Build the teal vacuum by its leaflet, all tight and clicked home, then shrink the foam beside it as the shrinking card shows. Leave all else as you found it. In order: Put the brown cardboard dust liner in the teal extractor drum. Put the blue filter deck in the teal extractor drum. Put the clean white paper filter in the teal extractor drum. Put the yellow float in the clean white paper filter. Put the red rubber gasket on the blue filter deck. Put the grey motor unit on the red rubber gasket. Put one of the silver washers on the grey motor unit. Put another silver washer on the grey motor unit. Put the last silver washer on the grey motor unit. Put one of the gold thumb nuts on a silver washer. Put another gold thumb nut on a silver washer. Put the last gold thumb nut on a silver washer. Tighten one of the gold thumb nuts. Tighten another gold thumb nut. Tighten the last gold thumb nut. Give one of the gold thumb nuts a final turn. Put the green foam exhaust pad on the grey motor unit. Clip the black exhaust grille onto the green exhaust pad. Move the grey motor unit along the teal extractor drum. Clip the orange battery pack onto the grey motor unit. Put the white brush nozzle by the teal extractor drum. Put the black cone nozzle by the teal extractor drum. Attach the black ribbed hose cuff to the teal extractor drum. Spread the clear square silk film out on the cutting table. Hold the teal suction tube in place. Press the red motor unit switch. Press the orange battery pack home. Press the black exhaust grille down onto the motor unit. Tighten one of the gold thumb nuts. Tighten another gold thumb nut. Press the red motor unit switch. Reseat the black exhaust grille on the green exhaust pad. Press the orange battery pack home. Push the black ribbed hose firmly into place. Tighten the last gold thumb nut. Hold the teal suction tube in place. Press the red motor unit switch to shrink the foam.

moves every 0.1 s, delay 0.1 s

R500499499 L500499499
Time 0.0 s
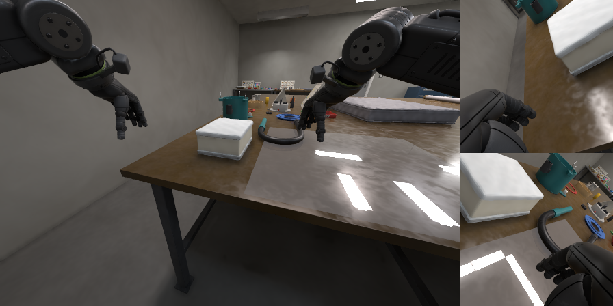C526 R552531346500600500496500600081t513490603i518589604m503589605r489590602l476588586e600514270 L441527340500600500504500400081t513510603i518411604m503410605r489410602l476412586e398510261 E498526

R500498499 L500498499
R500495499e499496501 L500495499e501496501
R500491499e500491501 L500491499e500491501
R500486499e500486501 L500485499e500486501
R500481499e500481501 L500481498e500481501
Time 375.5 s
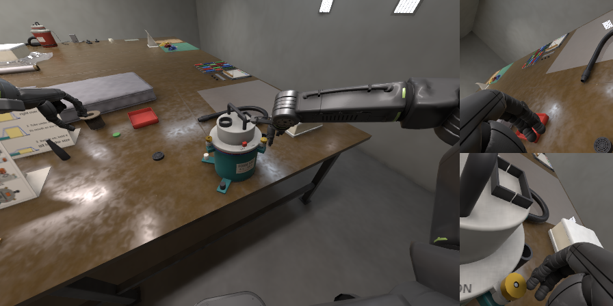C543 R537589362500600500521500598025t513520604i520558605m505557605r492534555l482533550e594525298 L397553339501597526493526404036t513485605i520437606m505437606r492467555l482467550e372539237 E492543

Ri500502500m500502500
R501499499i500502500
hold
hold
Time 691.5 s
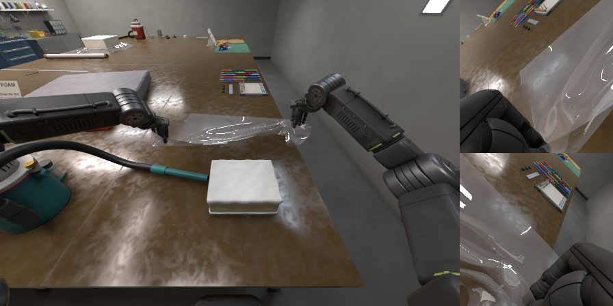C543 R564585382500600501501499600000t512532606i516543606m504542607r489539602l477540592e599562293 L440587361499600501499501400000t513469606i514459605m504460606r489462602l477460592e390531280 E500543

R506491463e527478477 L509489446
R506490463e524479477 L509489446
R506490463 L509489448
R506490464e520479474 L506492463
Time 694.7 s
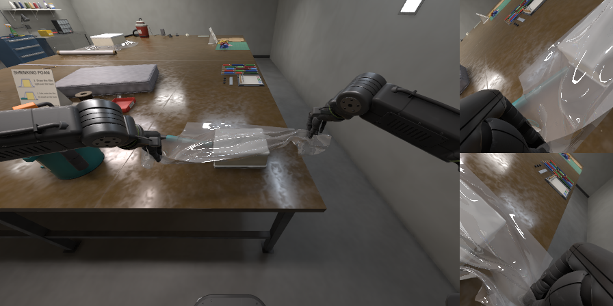C543 R568578358500600500501500600000t512532606i516543606m504542607r489539602l477540592e616548275 L445582334499600500499500400000t513469606i514459605m504460606r489462602l477460592e382531267 E500543

hold
hold
hold
hold
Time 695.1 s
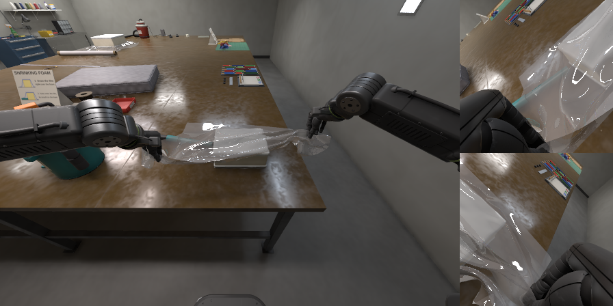C543 R568578358500600500501500600000t512532606i516543606m504542607r489539602l477540592e615548276 L445582334499600500499500400000t513469606i514459605m504460606r489462602l477460592e382531267 E500543

hold
hold
hold
hold
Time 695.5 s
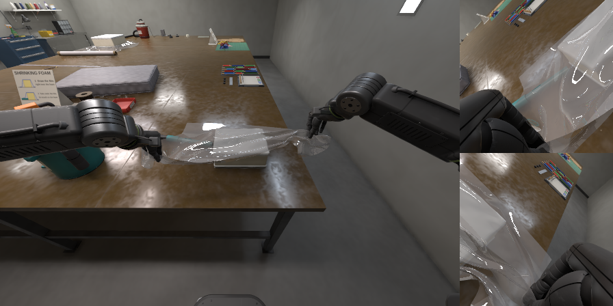C543 R568578358500600500501500600000t512532606i516543606m504542607r489539602l477540592e615548276 L445582334499600500499500400000t513469606i514459605m504460606r489462602l477460592e382531268 E500543

hold
hold
hold
R502511492 L502512497
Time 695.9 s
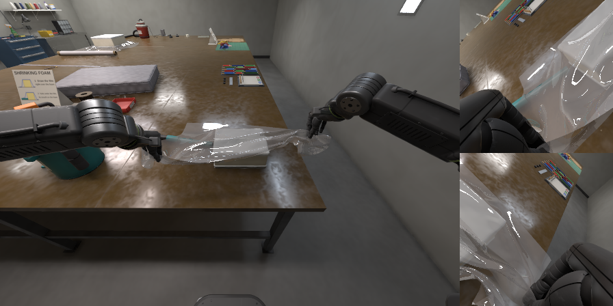C543 R568578358500600500501500600000t512532606i516543606m504542607r489539602l477540592e615548276 L445582334499600500499500400000t513469606i514459605m504460606r489462602l477460592e382531268 E500543

R504524485 L503525495
R506533480 L505535494
R507535478 L505537493
R507536478 L505537493
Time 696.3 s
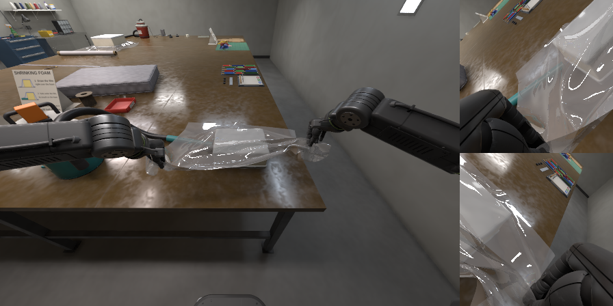C543 R570586353500600500501500600000t512532606i516543606m504542607r489539602l477540592e618550272 L446590333499600500499500400000t513469606i514459605m504460606r489462602l477460592e382533269 E500543

R507536478 L504537493
R505537481 L504537494
R504537485 L503537496
R503538491 L503535498
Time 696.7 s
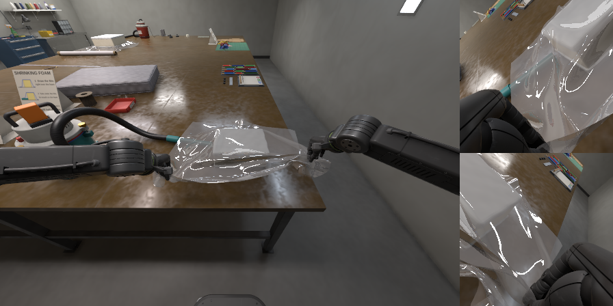C543 R572599347500600500501500600000t512532606i516543606m504542607r489538602l477540592e621555266 L448603331499600500499500400000t513469606i514459605m504460606r489462602l477460592e382538273 E500543

R502537496 L502533500
R501537499 L501531501
R500537501e498508504 L500530502
R500536502 L500530502
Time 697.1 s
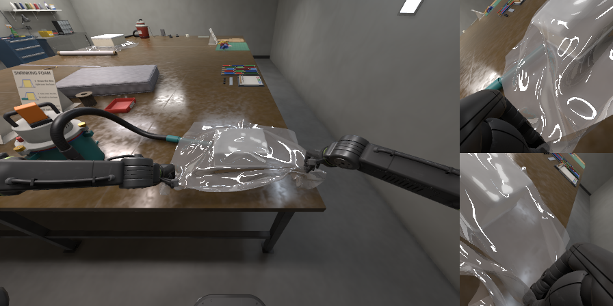C543 R573612346500600500501500600000t512532606i516543606m504542607r489538602l477540592e622559264 L448615331499600500499500400000t513469606i514459605m504460606r489462602l477460592e384543276 E500543

R500536503 L500530503e503519508
R500536503 L500530503e503523507
R500534503 L500528503e504522507
R499524502 L500520501e502516504
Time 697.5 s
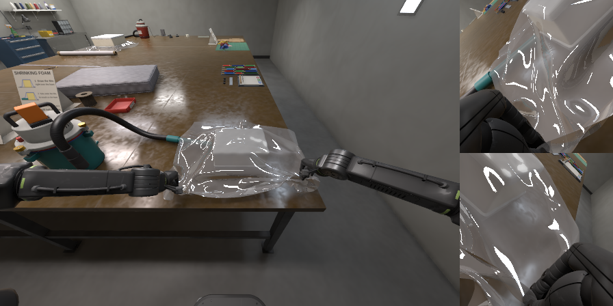C543 R573625347500600500501500600000t512532606i516543606m504542607r489538602l477540592e621562267 L448625333499600500499500400000t513469606i514459605m504460606r489462602l477460592e385549279 E500543

Le501509502
hold
hold
hold
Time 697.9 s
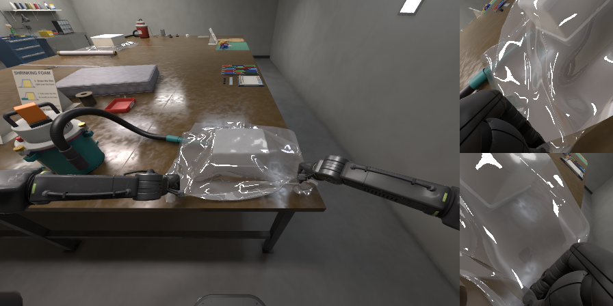C543 R573630347500600500501500600000t512532606i516543606m504542607r489538602l477540592e620564268 L448629333499600500499500400000t513469606i514459605m504460606r489462602l477460592e386554280 E500543

hold
hold
hold
L499500500
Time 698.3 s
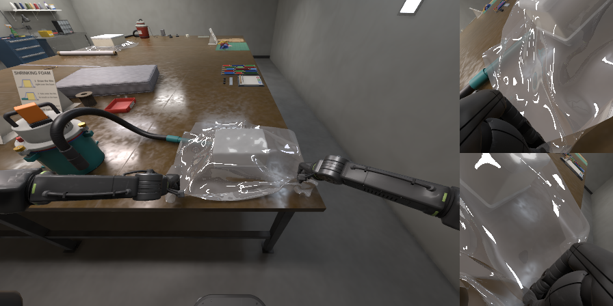C543 R573630347500600500501500600000t512532606i516543606m504542607r489538602l477540592e620564268 L448629333499600500499500400000t513469606i514459605m504460606r489462602l477460592e386554280 E500543

hold
hold
hold
L500499499
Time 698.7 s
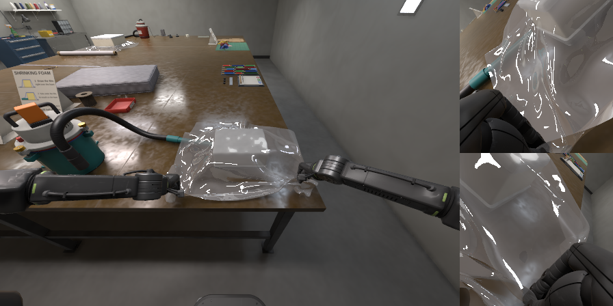C543 R573630347500600500501500600000t512532606i516543606m504542607r489538602l477540592e620564268 L448630333499600500499500400000t513469606i514459605m504460606r489462602l477460592e386554280 E500543

hold
hold
hold
hold
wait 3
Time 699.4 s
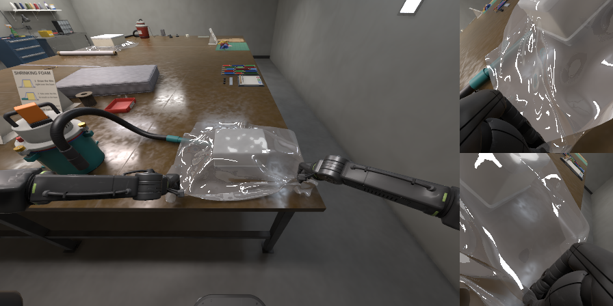C543 R573630347500600500501500600000t512532606i516543606m504542607r489538602l477540592e620564268 L448630333499600500499500400000t513469606i514459605m504460606r489462602l477460592e386554280 E500543

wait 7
Rt502516495i501494498m500497498r499505502l498505501 Lt501486495i502507498m499500499r499495502l498496501
Rt501495500i502512502m499515501r498520503l496518503 Lt500505500i503491502m499483502r498480503l496484503
Rt501475500i502527501m500528500r499533501l499533500 Lt500524499i502469501m499470500r498469502l499470501
Rt501469499i501531499m500528499r500529499l503528499 Lt500529499i502469501m500467500r501468499l501472499
Ri500522498m501517498r501516498l504520496 Li501476499m501479498r501481498l502481497
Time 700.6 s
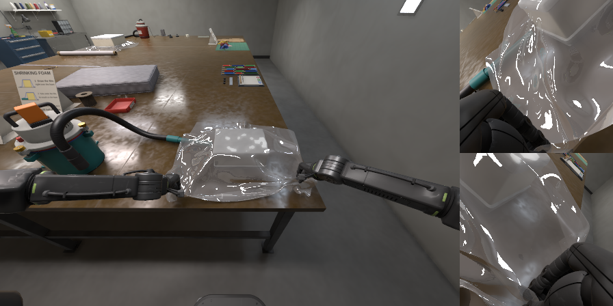C543 R573630347500600500501500600014t512527606i517553607m503555608r487556605l473557595e620564268 L448630333499600500499500400014t513474606i517450607m503446607r487444605l473444595e386554280 E500543

Rt500488498i500511498m500511498r502510498l502509497 Li501487498m501489499r502491498l502491498
Lt500504499m500496499r501496499l501494498
Rl500503499 Li500497499
Rr500501500l500503499
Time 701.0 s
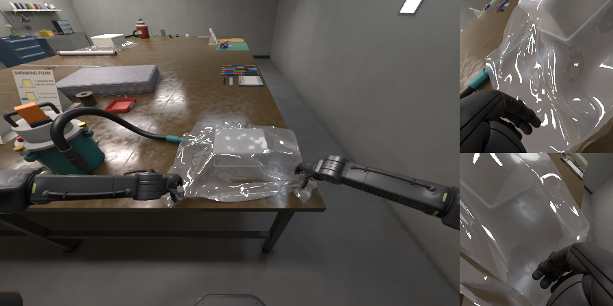C543 R573630347500600500501500600060t513503605i518576605m503575606r489576602l477575592e620564268 L448630333499600500499500400061t513498605i518424606m504424606r489424603l476425592e386554280 E500543

hold
hold
hold
hold
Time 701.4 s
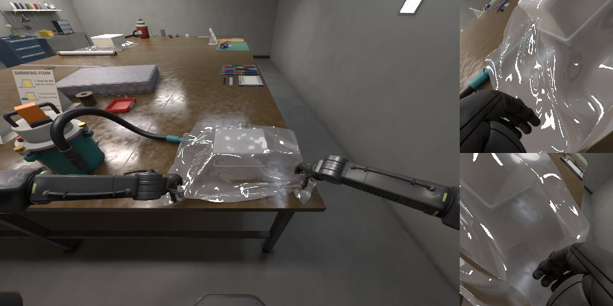C543 R573630347500600500501500600062t513502605i518576605m503577606r489577602l477578591e620564268 L448630333499600500499500400062t513498604i518424605m503423605r489423602l477423591e386554280 E500543

hold
hold
hold
hold
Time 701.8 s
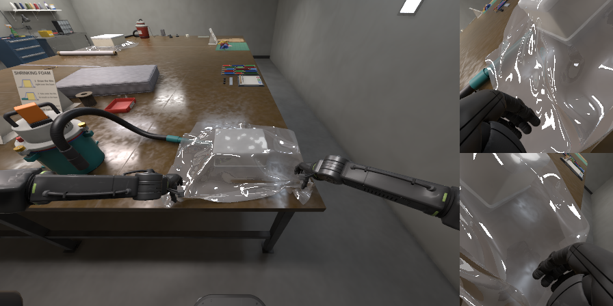C543 R573630347500600500501500600062t513502605i518576605m503577606r489577602l477578591e620564268 L448630333499600500499500400062t513498604i518424605m503423605r489423602l476423591e386554280 E500543

hold
hold
hold
R500488499 L500488499
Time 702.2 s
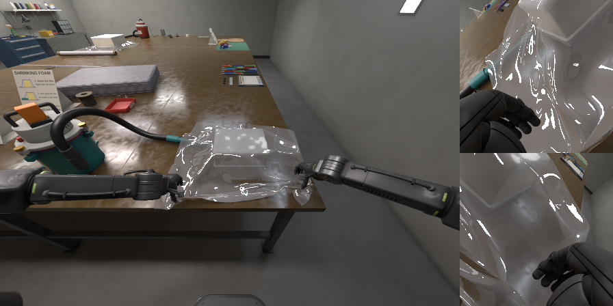C543 R573630347500600500501500600062t513502605i518576605m503577606r489577602l477578591e620564268 L448630333499600500499500400062t513498604i518424605m503423605r489423602l476423591e386554280 E500543

R500472499 L500472499
R500459498 L500459499e495481492
R500453498 L500453499e495478491
R499451499 L500452499e497477492
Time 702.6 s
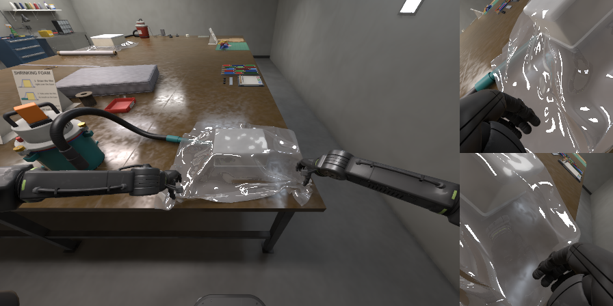C543 R573620347500600500501500600062t513502605i518576605m503577606r489577602l477578591e621561266 L448620333500600500499500400062t513498604i518424605m503423605r489423602l477423591e384548277 E500543

R500451499 L500452499
R500462499 L500463499
R500478499 L500478499
hold
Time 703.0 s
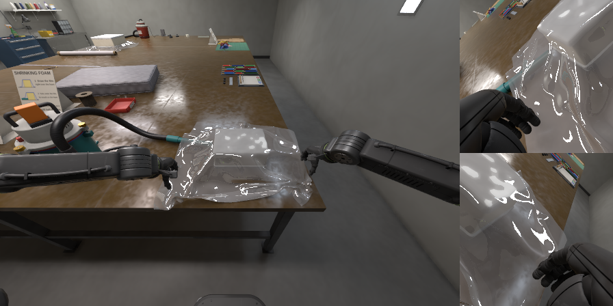C543 R573606347500600500501500600062t513502605i518576605m503577606r489577602l477578591e622557265 L448606333500600500499500400062t513498604i518424605m503423605r489423602l477423591e383543275 E500543

hold
hold
hold
hold
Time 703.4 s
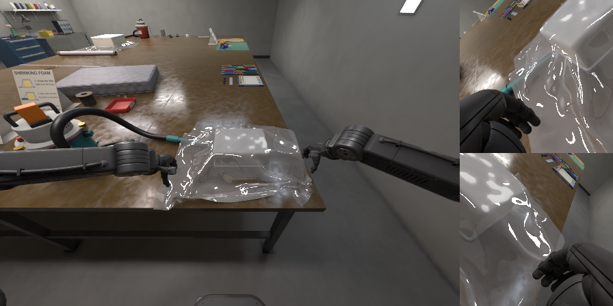C543 R573604347500600500501500600062t513502605i518576605m503577606r489577602l477578591e622557265 L448604333499600500499500400062t513498604i518424605m503423605r489423602l477423591e383543275 E500543

Rt500498500i500503500m500501500r500498500
Rt500494500i501507500m501505500r500484496l501490502
Rt500490499i502508500m501509500r501463480l504467497
Rt500490499i502507500m502511500r502461460l506455477
Rt500493499i501506499m501508500r503475459l504467460
Rl502487465
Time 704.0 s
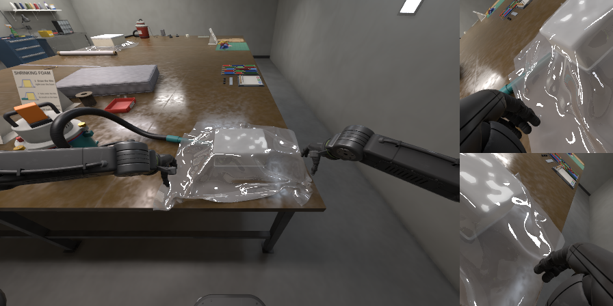C543 R573604347500600500501500600080t513493604i519585605m504585606r490541583l480545587e622557265 L448604333499600500499500400062t513498604i518424605m503423605r489423602l477423591e383543275 E500543

Rl500500483
Rr500501497l500501494
Rr500500499l500501497
Lt502499500i500499500
Lt522487501i501488497m500494500r500498500l500499500
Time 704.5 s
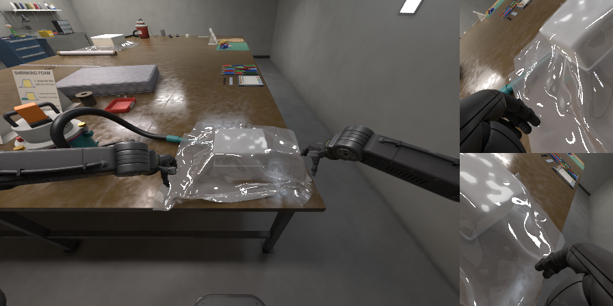C543 R573604347500600500501500600081t513490603i520589605m505589606r492534556l482532551e622557265 L448604333499600500499500400062t513498604i518424605m503423605r489423602l477423591e383543275 E500543

Lt542465492i502474491m500481500r499490499l499495498
Lt545445476i503469486m500462492r498474494l495487493
Lt522435463i504471482m501458483r497466487l492482489
Lt494444464i503481485m501469482r497470485l492480484
